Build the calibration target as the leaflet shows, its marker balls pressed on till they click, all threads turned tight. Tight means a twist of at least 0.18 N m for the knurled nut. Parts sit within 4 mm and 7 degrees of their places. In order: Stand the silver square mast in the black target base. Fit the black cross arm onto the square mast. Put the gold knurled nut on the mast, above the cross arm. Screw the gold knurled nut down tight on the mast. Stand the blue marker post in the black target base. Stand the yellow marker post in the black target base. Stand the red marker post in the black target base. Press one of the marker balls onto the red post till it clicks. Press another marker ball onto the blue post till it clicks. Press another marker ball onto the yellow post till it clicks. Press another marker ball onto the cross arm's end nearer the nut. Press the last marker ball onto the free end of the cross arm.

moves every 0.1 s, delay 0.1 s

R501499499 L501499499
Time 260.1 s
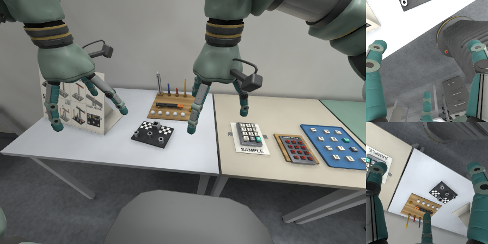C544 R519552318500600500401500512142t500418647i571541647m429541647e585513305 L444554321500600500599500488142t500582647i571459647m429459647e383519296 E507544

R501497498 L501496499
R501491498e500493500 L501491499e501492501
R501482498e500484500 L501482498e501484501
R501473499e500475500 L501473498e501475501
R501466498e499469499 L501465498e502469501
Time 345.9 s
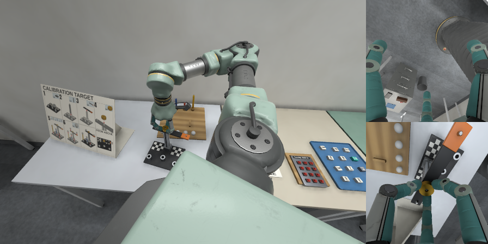C548 R483613345496600501452499412022t500481646i516509646m484510646e552550367 L394553216500600500552500585142t500582647i571459647m429459647e392518150 E441548

R500498499497570501500m514489492
R500498499498555500500t500512494i484493492m515489491
R500498499499540500500i486494493m514489492
R501498499499530500500
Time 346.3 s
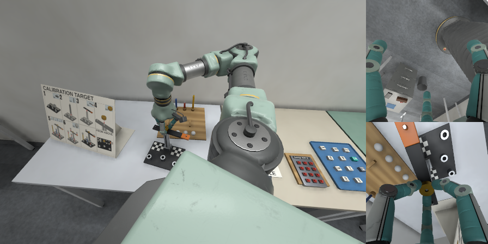C548 R483614345496600501406497465022t500481646i516509646m483509646e552551367 L394553216500600500552500585142t500582647i571459647m429459647e392518150 E441548

R501498499499522500500i486493493
hold
hold
hold
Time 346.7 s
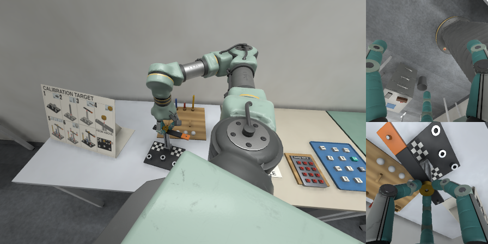C548 R483614345496600501401497487022t500481646i516509646m483509646e552552367 L394553216500600500552500585142t500582647i571459647m429459647e392518150 E441548

hold
Ri485492492m515489491
Rt500514493i483491490m518488489
Rt500507497i491495496m509493495
R501498499501498500500t500500501i500500501m500500501
R501498499501492500500t500498500i501501500m499501500
R501498498501485500500t500498500i502502500m498501500
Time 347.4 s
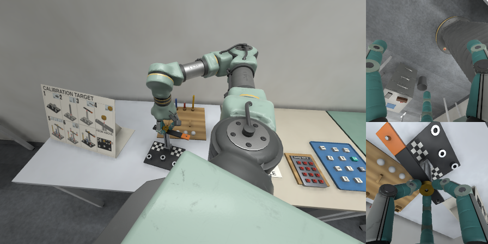C548 R483613345496600501401497487024t500480647i517509647m482510647e552552367 L394553216500600500552500585142t500582647i571459647m429459647e392518150 E441548

R500499498501472500500t500497499i503502499m497502499
R500499499502455500500t500497499e498495501 Le500500501
R500499499502441500500t500498500i503502500m497502500
R501499499503432499500t500498500i503501500
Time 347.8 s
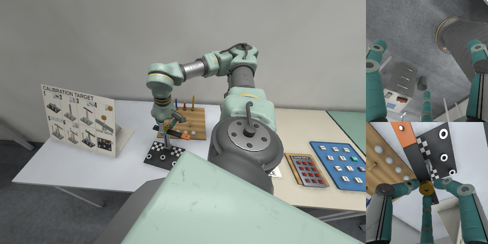C548 R483613345496600501410497456030t500476646i519511646m480512646e552551367 L394553216500600500552500585142t500582647i571459647m429459647e392518150 E441548

R501498499503428499500i502501501
R501498499503426499500
R501499499503426499500
R501499499503426499500t500499501
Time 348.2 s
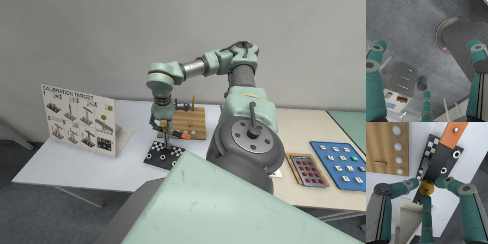C548 R483613345496600501465500406034t500475646i522512647m478512646e552550367 L394553216500600500552500585142t500582647i571459647m429459647e392518150 E441548

R501499499502437499500
R501498499502458500500
R501499499501478500500
hold
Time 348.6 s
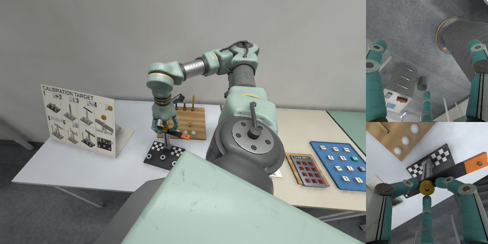C548 R483613345496600501525502403035t500474647i522513647m478512647e552550367 L394553216500600500552500585142t500582647i571459647m429459647e392518150 E441548

Ri501500500
hold
hold
R500498499500501500500t500506500i495498500m504498500
R500498499500502500500
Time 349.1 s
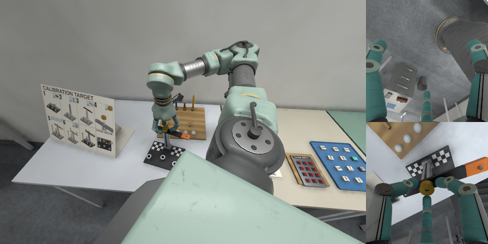C548 R483613345496600501530503405035t500474647i523512647m478512647e552550367 L394553216500600500552500585142t500582647i571459647m429459647e392518150 E441548

R500498499500504500500t500506500i495498500m504498500
R501499499500506500500t500505500i495497500m504497500
R501499499499513500500t500502500i498498500m502499500
R501499499499520500500t500506497i492495496m507496497
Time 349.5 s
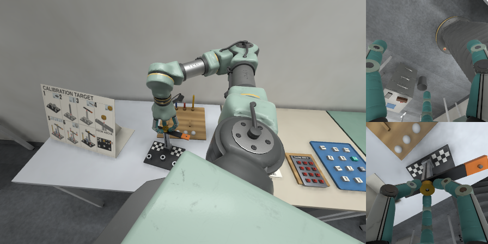C548 R483613345496600501526502403025t500480647i518511648m482510647e552550367 L394553216500600500552500585142t500582647i571459647m429459647e392518150 E441548

R501499499499528500500t500510494i486492492m512493493e498498501 Le500500501
R500499499499533501500t500513493i483491490m515490491
R500498499499536501500t500513494i482492490m515490491
R501498499499537501500
